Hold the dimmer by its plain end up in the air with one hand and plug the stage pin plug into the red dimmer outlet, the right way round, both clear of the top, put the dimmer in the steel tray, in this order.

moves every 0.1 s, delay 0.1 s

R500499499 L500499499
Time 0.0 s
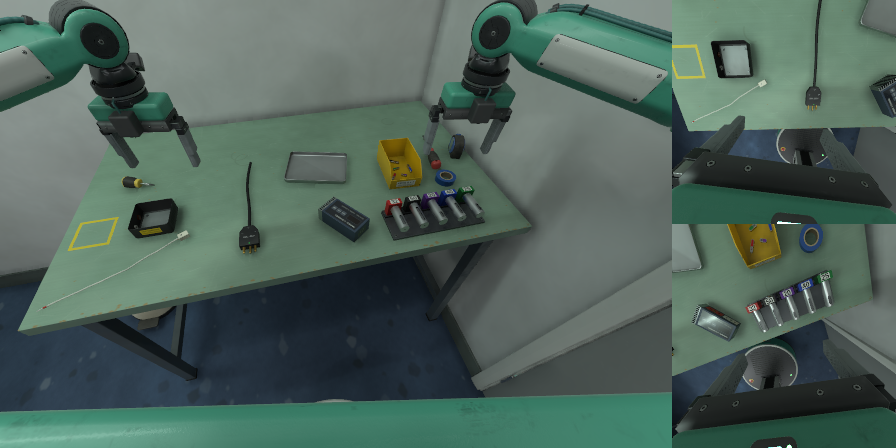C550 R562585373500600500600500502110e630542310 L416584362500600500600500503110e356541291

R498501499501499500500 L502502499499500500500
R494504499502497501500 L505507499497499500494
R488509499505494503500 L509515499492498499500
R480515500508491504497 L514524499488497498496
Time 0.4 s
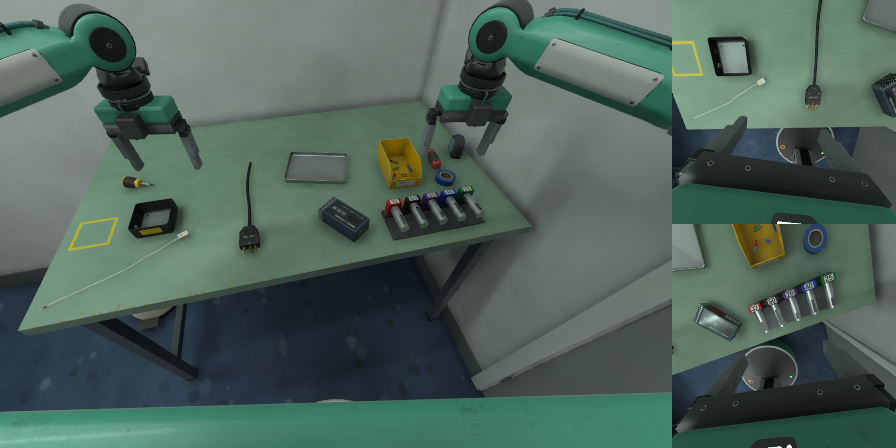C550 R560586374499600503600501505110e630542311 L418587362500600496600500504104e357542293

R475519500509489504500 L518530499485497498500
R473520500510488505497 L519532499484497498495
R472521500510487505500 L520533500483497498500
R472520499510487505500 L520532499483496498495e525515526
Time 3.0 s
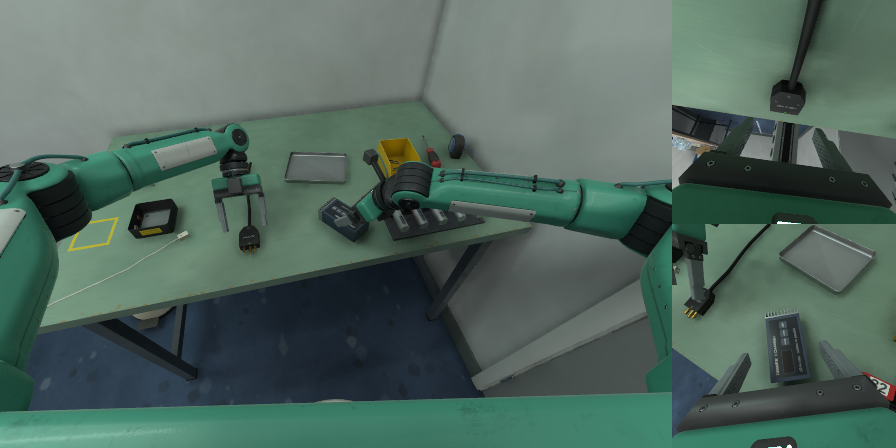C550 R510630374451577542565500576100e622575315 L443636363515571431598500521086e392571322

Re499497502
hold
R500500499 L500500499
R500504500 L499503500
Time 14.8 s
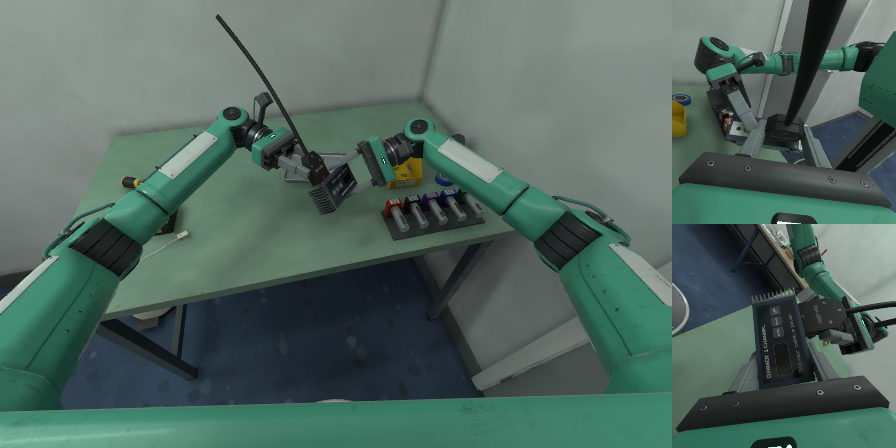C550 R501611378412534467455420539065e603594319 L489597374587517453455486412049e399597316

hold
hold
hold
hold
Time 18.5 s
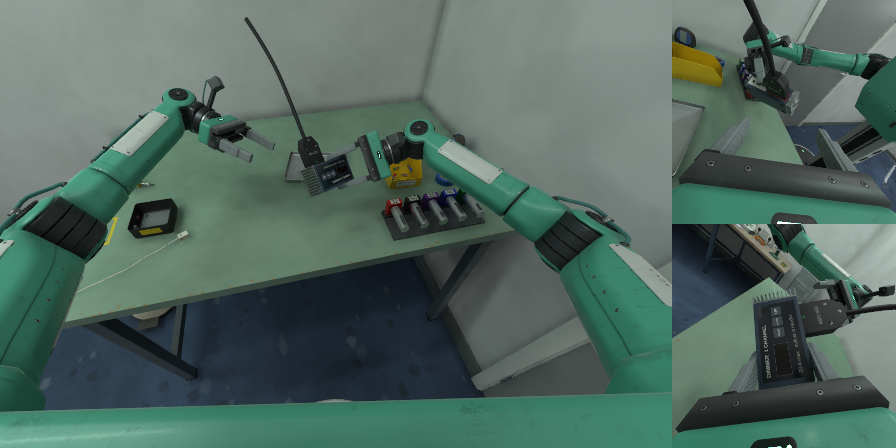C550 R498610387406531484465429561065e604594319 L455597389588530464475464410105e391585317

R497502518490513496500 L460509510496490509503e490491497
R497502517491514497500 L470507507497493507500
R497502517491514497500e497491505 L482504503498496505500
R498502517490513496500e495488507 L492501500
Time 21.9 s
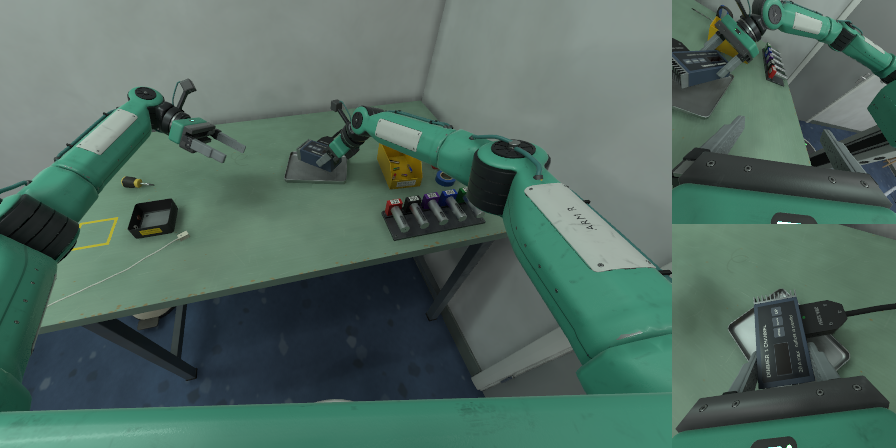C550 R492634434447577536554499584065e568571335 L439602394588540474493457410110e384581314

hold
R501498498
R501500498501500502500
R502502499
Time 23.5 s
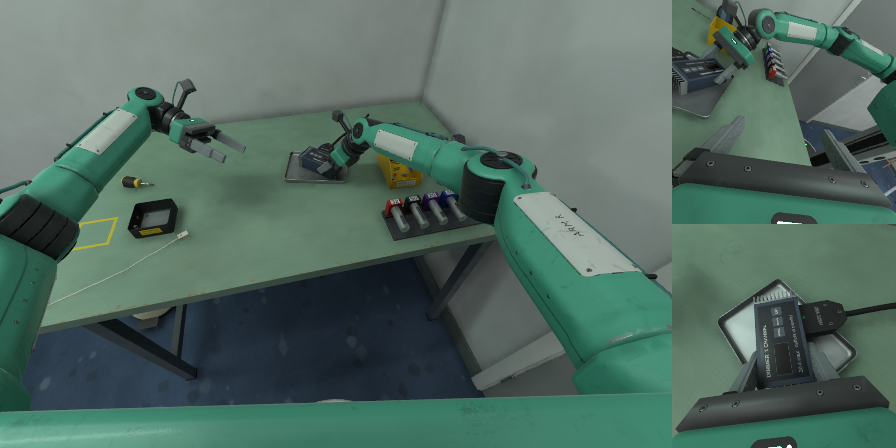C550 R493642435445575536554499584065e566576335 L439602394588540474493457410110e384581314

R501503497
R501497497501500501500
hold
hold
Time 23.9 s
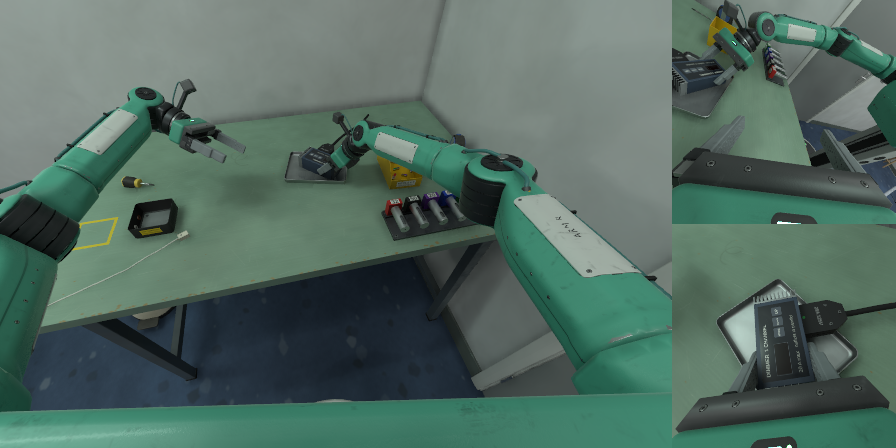C550 R493642435445574538554498584065e566577334 L439602394588540474493457410110e384581314

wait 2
R502497498500500500500
R501498498499500500519
hold
R501499497499500500500
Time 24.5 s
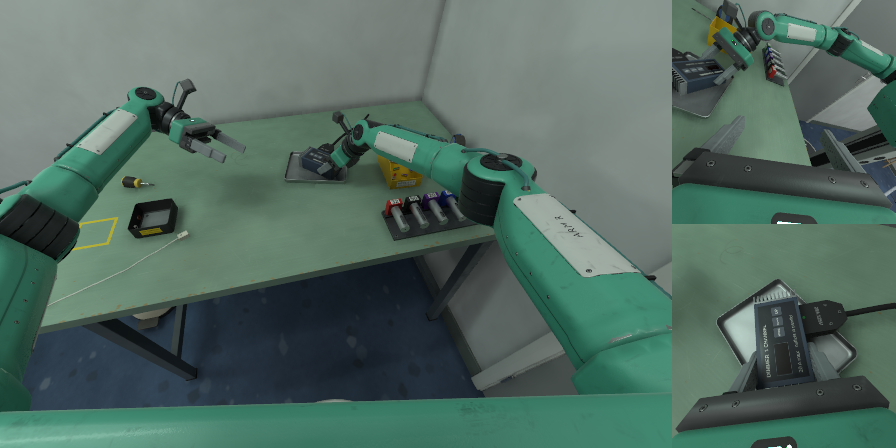C550 R493642435445575537554498584068e565577335 L439602394588540474493457410110e384581314

hold
R501499498
R502496498
R502492497
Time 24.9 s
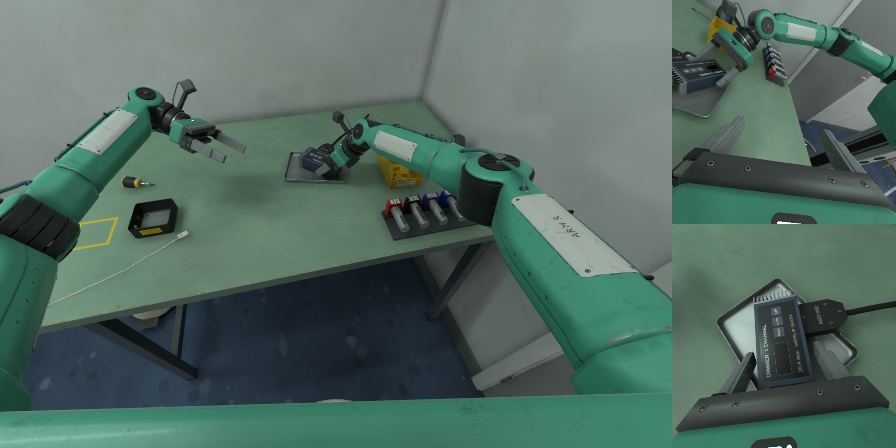C550 R493642435445575536554499584084e565577335 L439602394588540474493457410110e384581314

R503486496
R505479496500500500506
R508472495
R509468493500500500509
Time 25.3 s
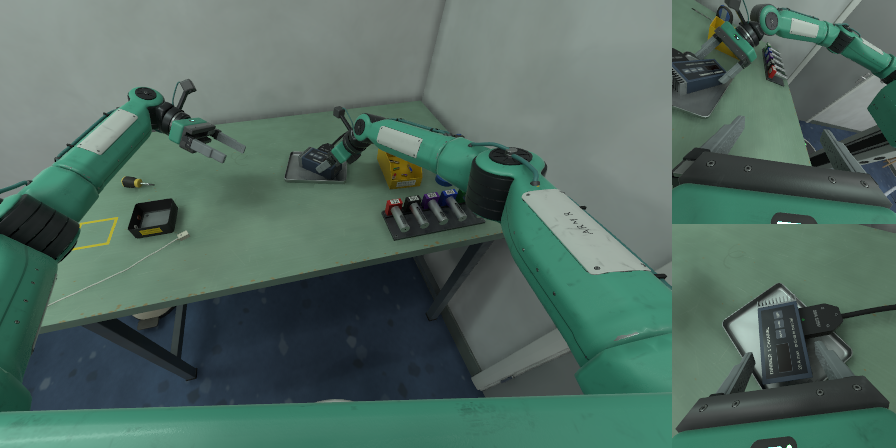C550 R494637435445575536554499584090e569573335 L439602394588540474493457410110e384581314

R511464492e519477501
R512462491500500500509e520474499
R513461491e519476498
R513464491
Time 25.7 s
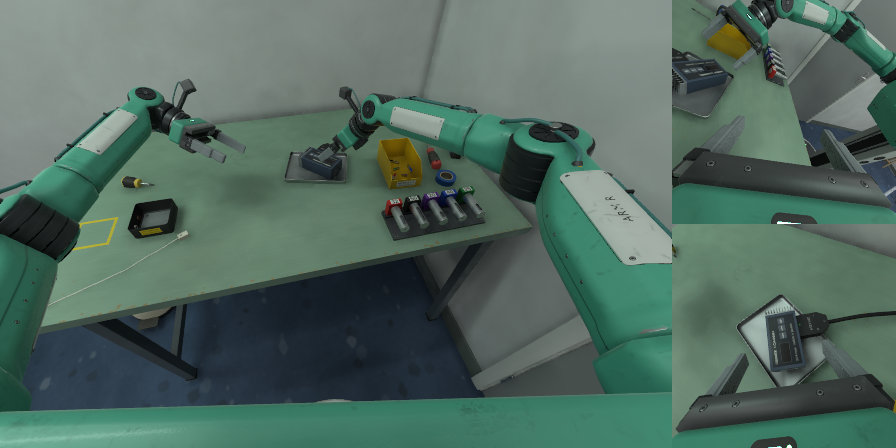C550 R498622432445575537555499584108e580562335 L439602394588540474493457410110e384581314

R510472493
R506482495
R503490497
hold
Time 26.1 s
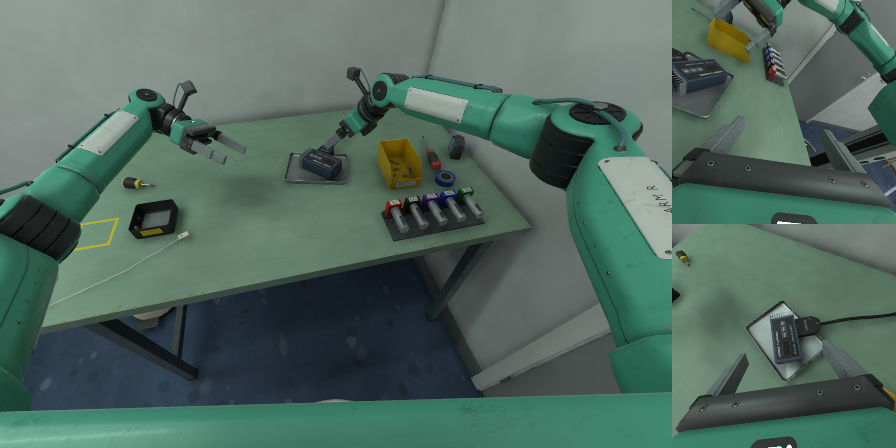C550 R502611429445575537555499584108e587555334 L439603394588540474493457410110e384581314

hold
hold
hold
hold
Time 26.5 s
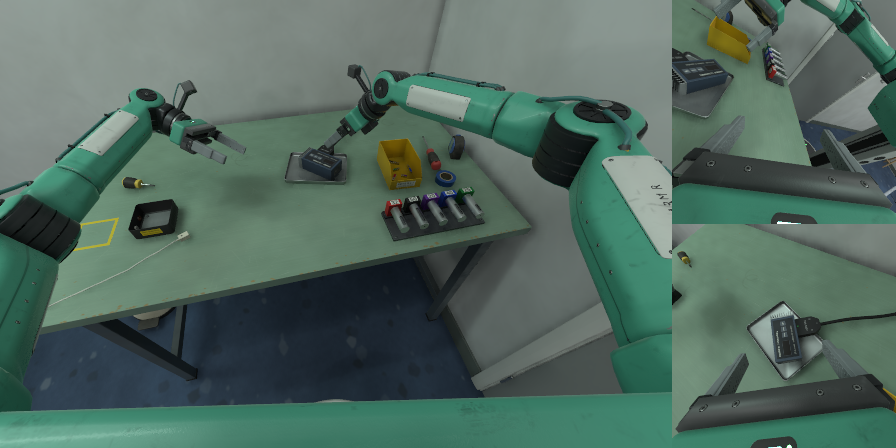C550 R502610429445575537555499584108e587555334 L439603394588540474493457410110e384581314

hold
hold
hold
hold
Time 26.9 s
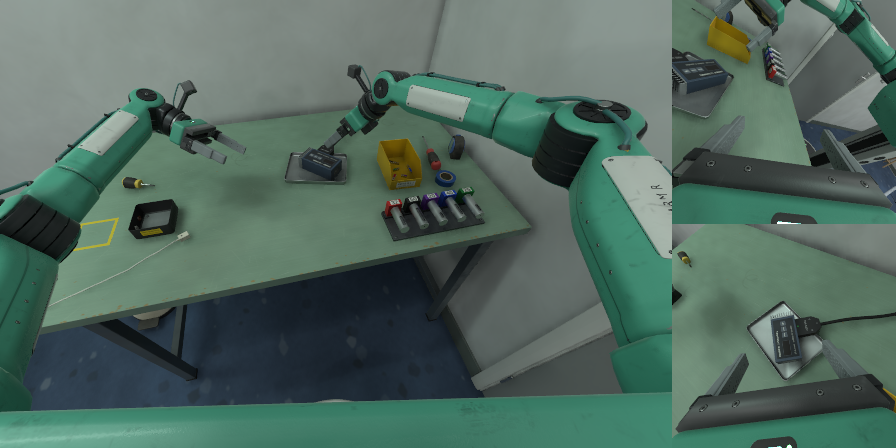C550 R502610429445575536555499584108e587555334 L439603394588540474493457410110e384581314

done
